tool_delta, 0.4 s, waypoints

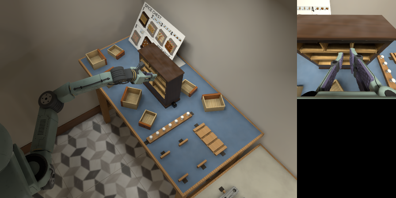R 15 1132 961, 66 58 47, 58 0 -81, 18. Base. Camera 1339, 0 82 58, 100 0 0

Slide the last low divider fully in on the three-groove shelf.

R502500503500500500500 B500500500
